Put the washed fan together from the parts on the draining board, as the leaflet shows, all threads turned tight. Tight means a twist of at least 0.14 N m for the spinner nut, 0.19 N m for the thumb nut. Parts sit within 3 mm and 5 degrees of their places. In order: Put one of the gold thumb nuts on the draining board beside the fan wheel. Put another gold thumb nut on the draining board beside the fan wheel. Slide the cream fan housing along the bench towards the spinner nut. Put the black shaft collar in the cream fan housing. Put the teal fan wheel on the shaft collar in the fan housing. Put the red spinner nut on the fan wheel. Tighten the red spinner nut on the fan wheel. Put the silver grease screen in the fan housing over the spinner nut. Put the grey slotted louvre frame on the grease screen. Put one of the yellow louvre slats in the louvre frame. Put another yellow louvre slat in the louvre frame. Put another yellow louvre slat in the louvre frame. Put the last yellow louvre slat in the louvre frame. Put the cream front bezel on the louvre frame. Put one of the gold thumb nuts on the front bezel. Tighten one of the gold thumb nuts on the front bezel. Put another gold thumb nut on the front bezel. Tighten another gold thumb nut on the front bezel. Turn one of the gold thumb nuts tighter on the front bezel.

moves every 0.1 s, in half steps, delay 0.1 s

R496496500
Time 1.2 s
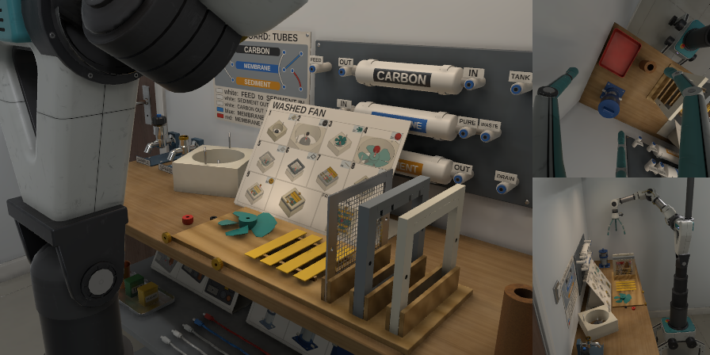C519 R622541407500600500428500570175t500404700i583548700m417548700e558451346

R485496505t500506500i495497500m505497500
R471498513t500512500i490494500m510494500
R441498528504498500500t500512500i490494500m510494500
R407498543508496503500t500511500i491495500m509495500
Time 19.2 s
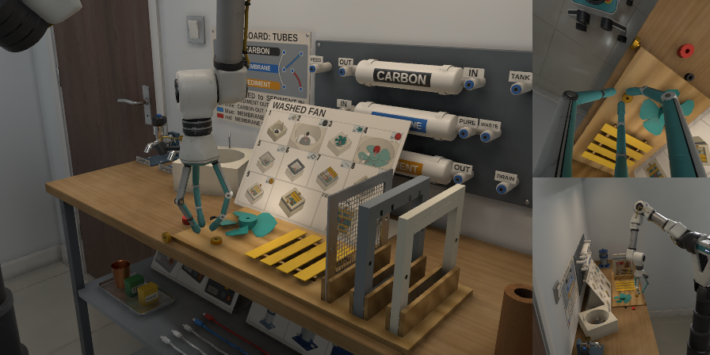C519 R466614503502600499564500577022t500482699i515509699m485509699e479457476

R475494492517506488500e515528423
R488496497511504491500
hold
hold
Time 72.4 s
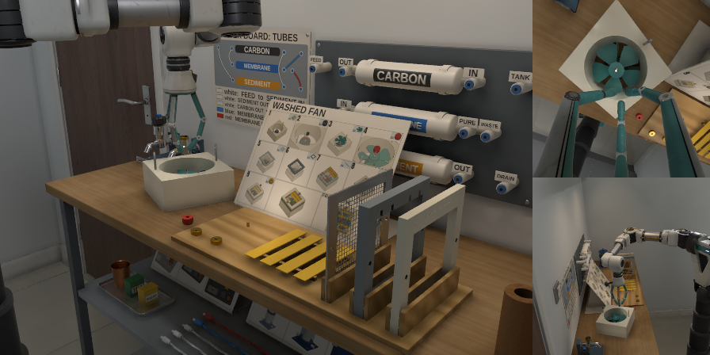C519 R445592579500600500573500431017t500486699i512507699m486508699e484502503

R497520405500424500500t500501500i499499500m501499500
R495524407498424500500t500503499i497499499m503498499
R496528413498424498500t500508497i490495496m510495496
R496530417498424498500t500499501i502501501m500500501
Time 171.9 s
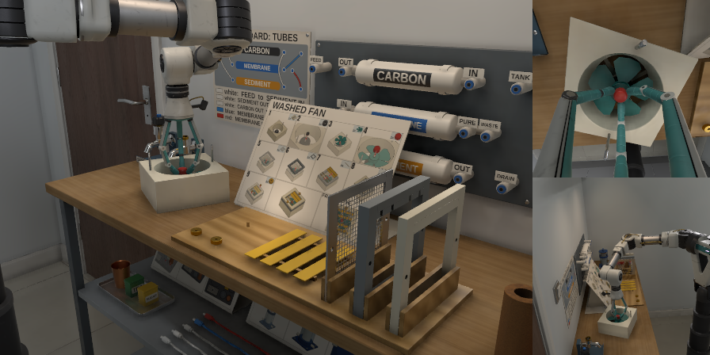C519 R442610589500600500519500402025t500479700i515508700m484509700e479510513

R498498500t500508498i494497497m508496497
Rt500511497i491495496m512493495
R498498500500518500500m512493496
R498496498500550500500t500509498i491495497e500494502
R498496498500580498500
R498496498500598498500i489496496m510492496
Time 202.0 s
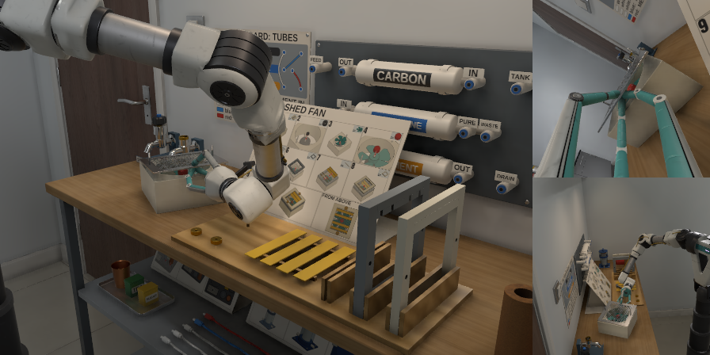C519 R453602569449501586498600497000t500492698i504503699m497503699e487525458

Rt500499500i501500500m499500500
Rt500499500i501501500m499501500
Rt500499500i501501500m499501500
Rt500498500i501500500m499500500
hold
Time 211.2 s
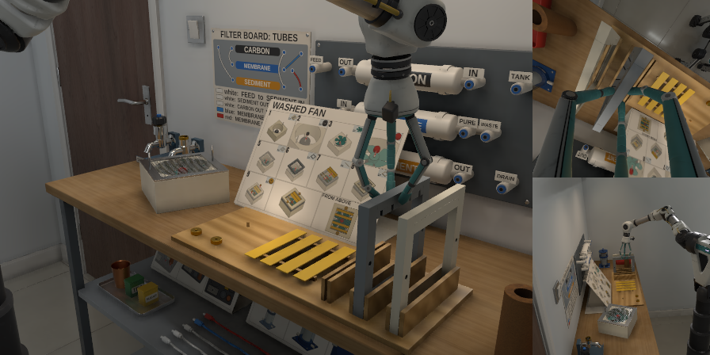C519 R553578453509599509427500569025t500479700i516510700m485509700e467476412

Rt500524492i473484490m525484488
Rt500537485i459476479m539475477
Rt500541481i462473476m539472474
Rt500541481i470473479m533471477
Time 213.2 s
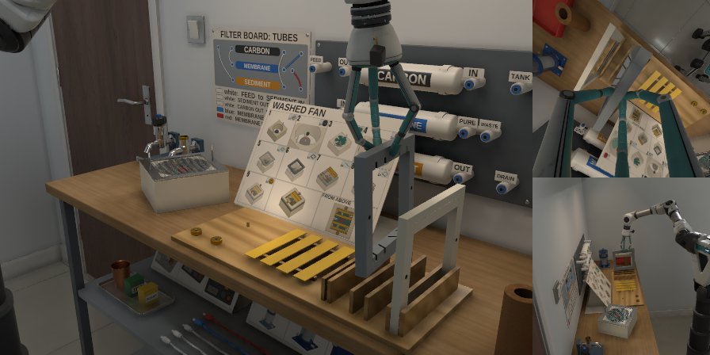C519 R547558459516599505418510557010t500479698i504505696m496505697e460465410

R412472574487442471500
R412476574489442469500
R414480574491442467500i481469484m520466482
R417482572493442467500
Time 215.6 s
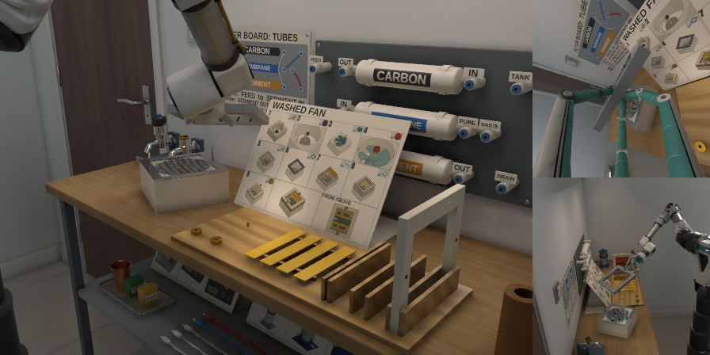C519 R470560537498530595495595470010t500478698i505505696m497505697e459470406

R445574613536444499500
R448580618536446503500
R452582618534448505500
R460580603529456507500
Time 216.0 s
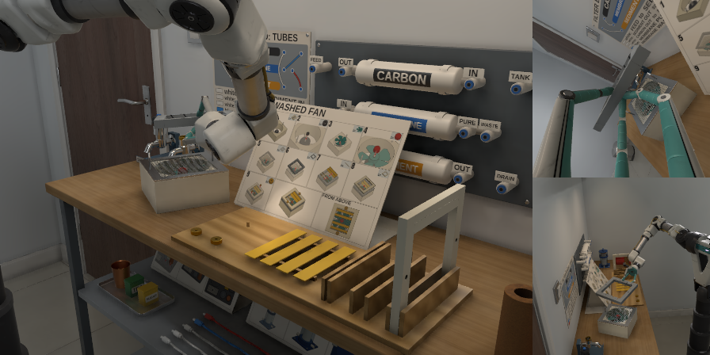C519 R459572555466509594501600491010t500478698i505505696m497505697e479494424

R468574581522466506500
R477560550514478503500
R486542525
R491522507
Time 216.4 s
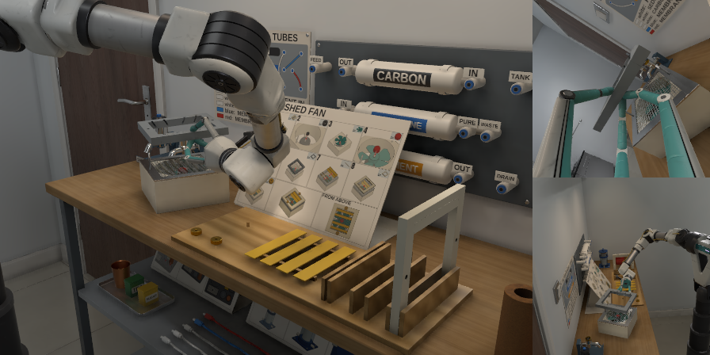C519 R454583568448497585499600503010t500478698i505505696m497505697e486517444

R496510502
hold
hold
hold
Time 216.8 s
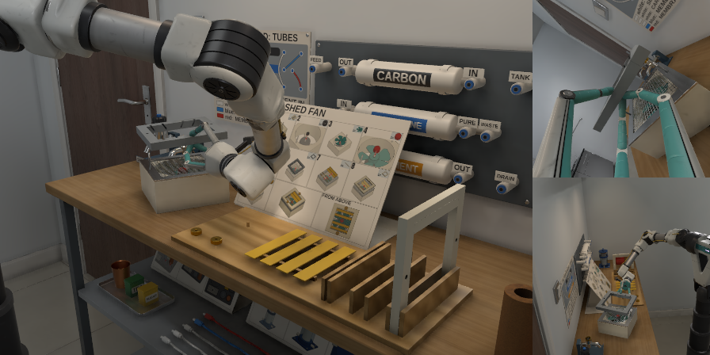C519 R453586569447497585499600503010t500478698i505505696m497505697e486520447

Rt500544480i483469485m519468483
hold
hold
R496496498502500502500
R496494496
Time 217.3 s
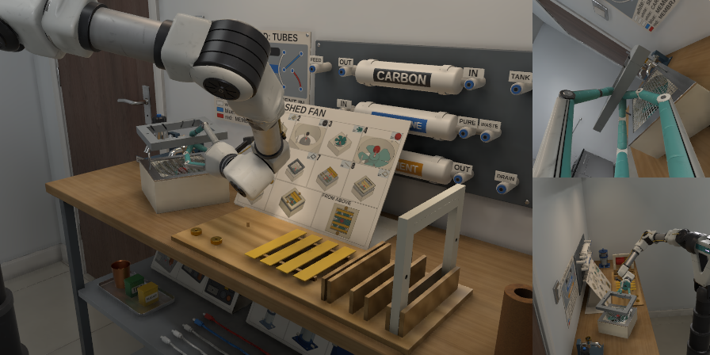C519 R453586569447497585499600503010t500478698i505505696m497505697e486520447

hold
hold
hold
R498504500
R498510500500500502500
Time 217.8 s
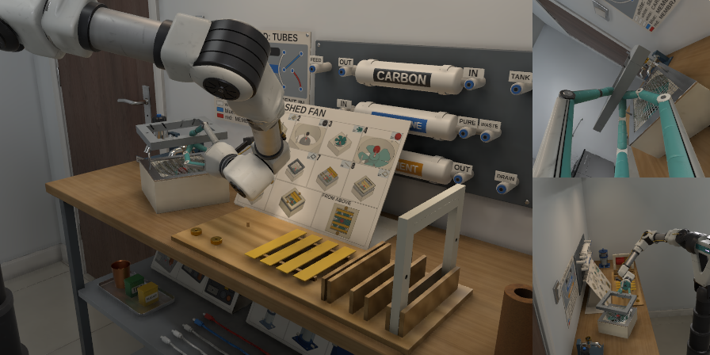C519 R453585568448496585498600503010t500478698i505505696m497505697e486520447

R496520502498500504500
R496528502
R496530502498500504500
R496528502498500502500
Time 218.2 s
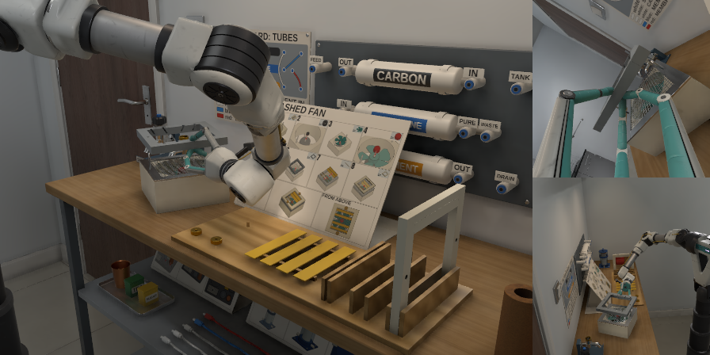C519 R453589569447496585496600502010t500478698i505505696m497505697e486522448

R496520500498500502500
R496514500
hold
hold
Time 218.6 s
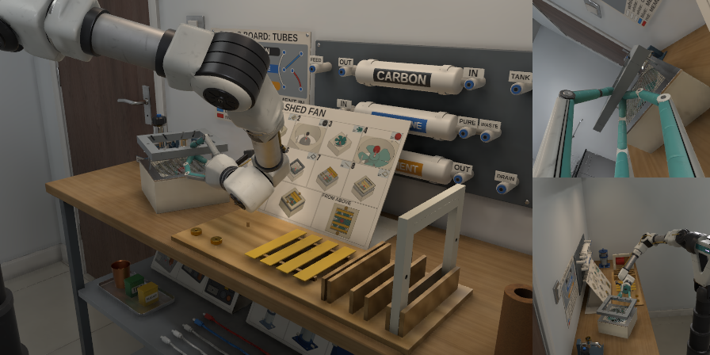C519 R453593569447497585496600501010t500478698i505505696m497505697e485525450

hold
hold
R496498500i484469485
R496500500
R496506500
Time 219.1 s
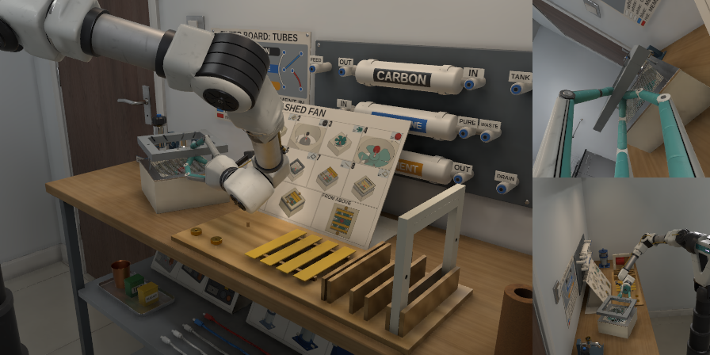C519 R453594569447497585496600500010t500478698i505505696m497505697e485525450

R496510498
R496514498
R498516500
R498514500
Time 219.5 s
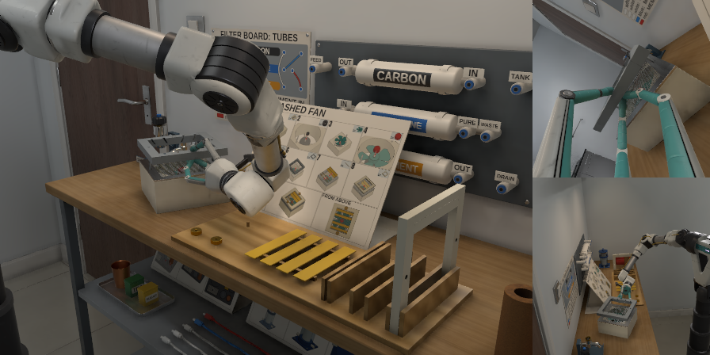C519 R453596569447497585495600500010t500478698i505505696m497505697e485527451

R498512500t499545479
R496510500498500500500
R496510500496500498500
R498508500494500497500
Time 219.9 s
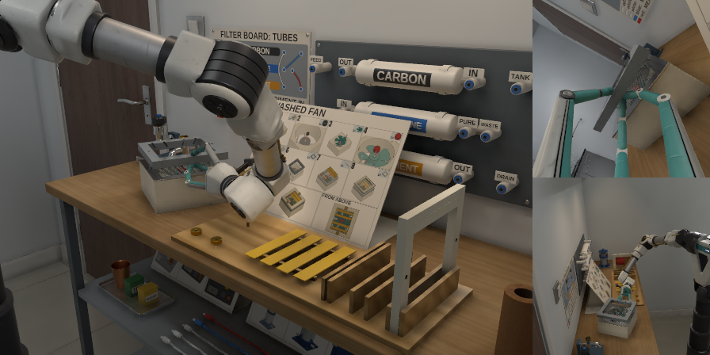C519 R453599569447498585496600500010t500478698i505505696m497505697e485528452

R498506498494500495500
R498502498494500495500
R496500498494500495500
R496498500494500495500
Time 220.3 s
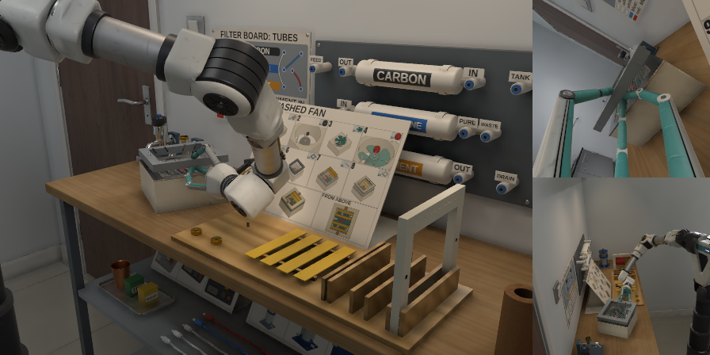C519 R453601569447502585498600496010t500478698i505505696m497505697e485527452

Rt499545479i485469486
hold
hold
R496496500500500500500
hold
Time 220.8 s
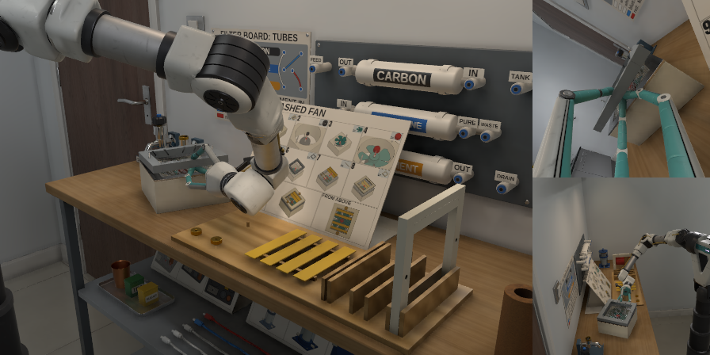C519 R453601569448505585500600494010t500479698i505505696m497505697e485526451

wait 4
R496498502
hold
hold
hold
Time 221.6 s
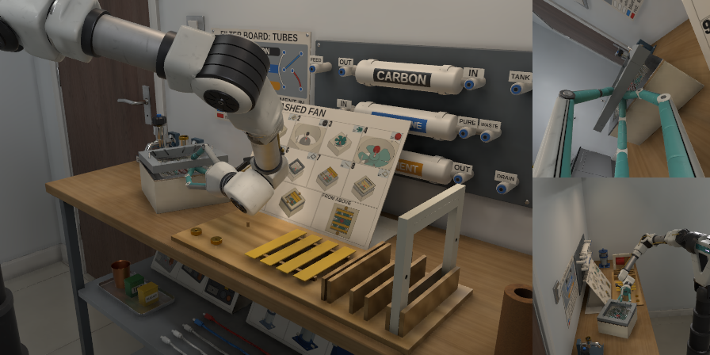C519 R453601569448506585500600493010t500479698i505505696m497505697e485526451

R496498500500500500500t500524491i490488494m512487493
Rt500499500i500500501m500500501
Ri501500500m499500500
Rt500498500i501500500m499500500
Rm499500499
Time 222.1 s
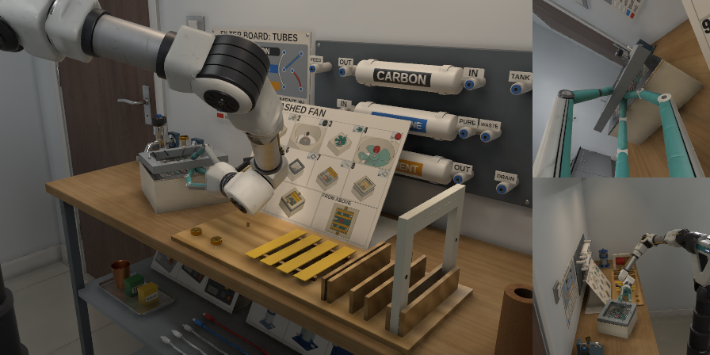C519 R453601569448506585500600493013t500477698i506506697m496506697e485526451

hold
Rm500499500
hold
R498498498i501499500
R498500496m500498500
R501502492t500501500
R503502490m500498499
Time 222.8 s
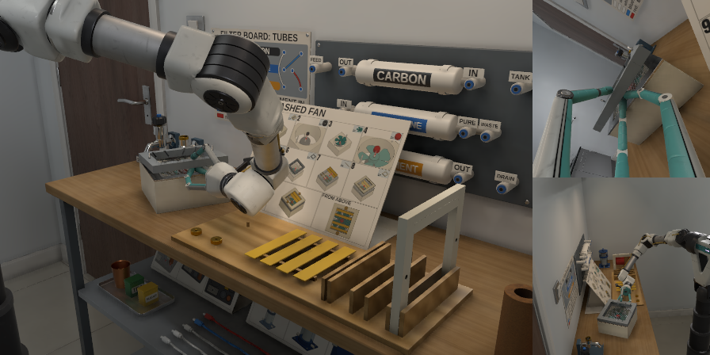C519 R453601569448506585500600493015t500475698i507506696m495507697e485526451

R505504488
R505504486
R505504488t500502500
R505504488
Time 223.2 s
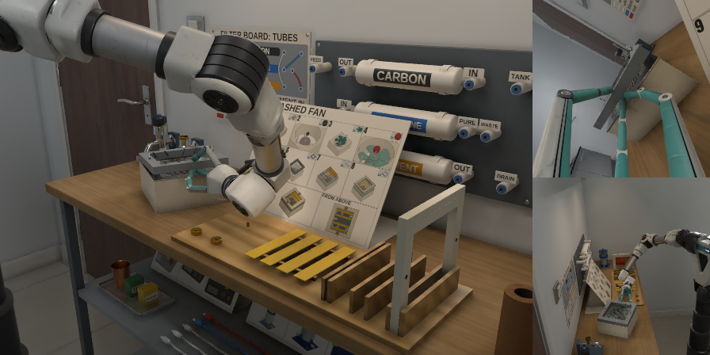C519 R454602567447505585500600493016t500475699i508506697m495506697e485526451

R505504486
R506504482t500503499
R508504481m500500501
R508500483
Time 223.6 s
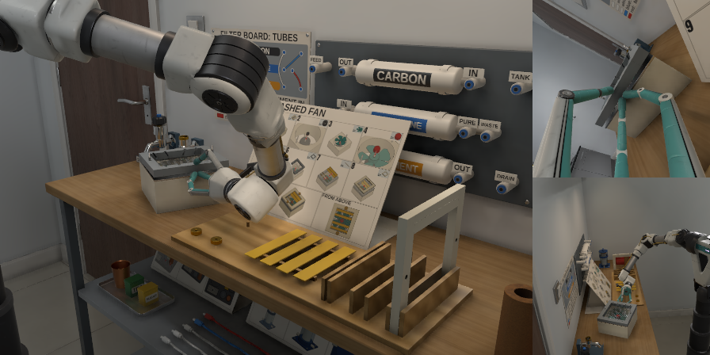C519 R456604565447506585500600493013t500477698i508506697m495505696e485526450

R505500486t500500501i506503501m494503501
R503500490i508504502m490505501
Rt500501501i508504502m490504502
R498498498i505502502m493502502
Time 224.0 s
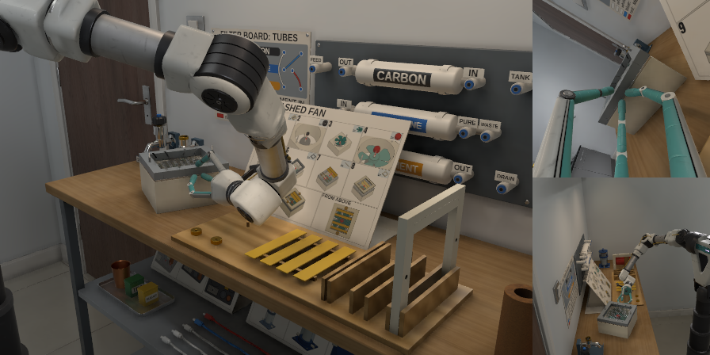C519 R457604563447505585500600493023t500478699i514509698m487509698e485526449

Ri503501501
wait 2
R501492494
R501488486498502498500t500497500i503502500m497502500
R501484472493510491500t500492500i508505500m492505500
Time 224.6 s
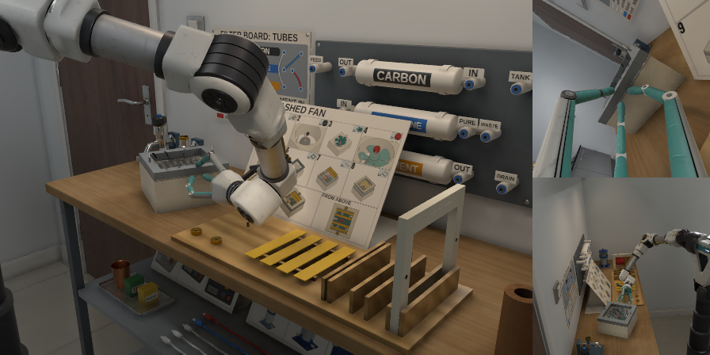C519 R457604562447505585500600493028t500479699i518510699m483510700e485526449

R498482462485518485500t500491500i508505500m492505500
R492484455476528476500
R490486453469534467500t500498500i502501500
R499486452462538460500
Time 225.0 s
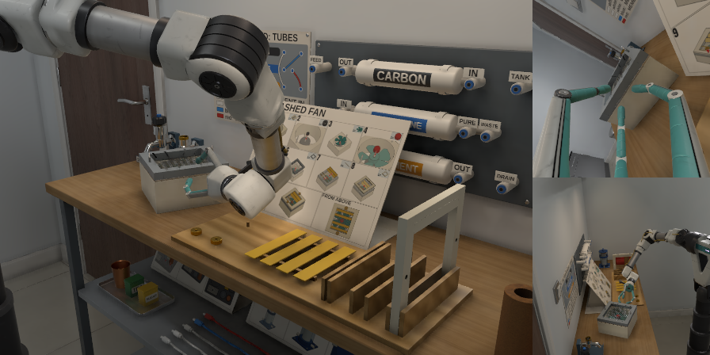C519 R458602557456515589506599486047t500470699i526515699m474515700e485517441

R511484451456536456500
R527482448452530453500
R539480448450524453500
R553482447448516453500
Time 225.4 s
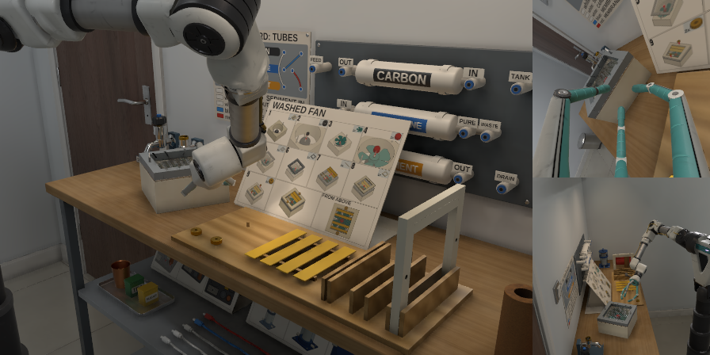C519 R462602550483544588524589460048t500469699i526515699m474515700e482501429

R561486448446510455500
R571492447442502456500
R578498443438496460500
R580506437431488463500
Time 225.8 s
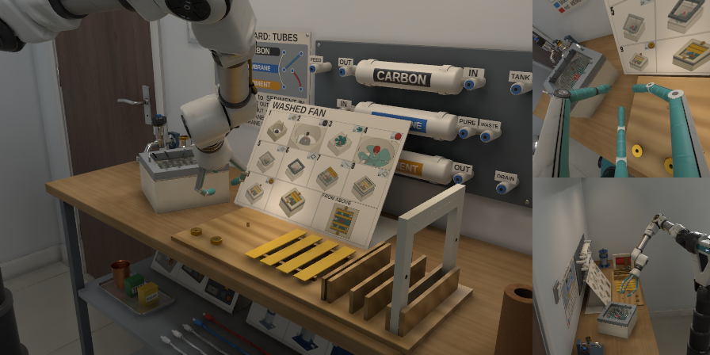C519 R474601540504570571541564435048t500469699i526515699m474515700e478489423

R583512430429482469500
R586518420426478479500
R585520410425474489500
R582522399426472499500
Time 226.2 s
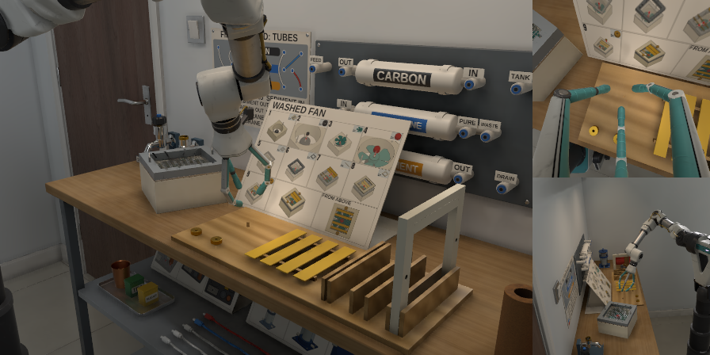C519 R490605526515591539556525421048t500469699i526515699m474515700e479483428

R574522397431472505500
R559526407443476509500
R541528426457482508500
R523528454474488503500
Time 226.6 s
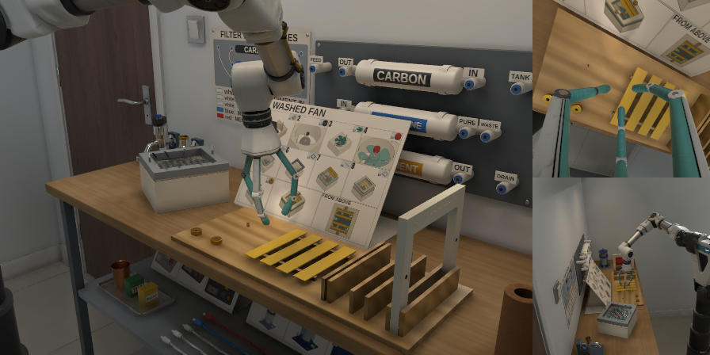C519 R503610507511599503568494427048t500469699i526515699m474515700e482489432

R510524477486494501500
hold
R498504498
hold
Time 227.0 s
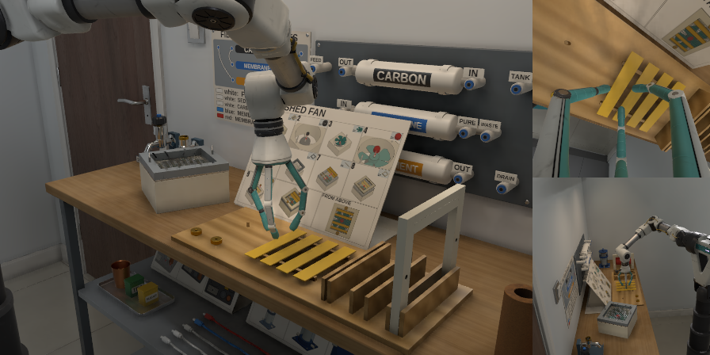C519 R507615501509599492572488432048t500469699i526515699m474515700e483494433

hold
R496504500
R498512498
R498522498
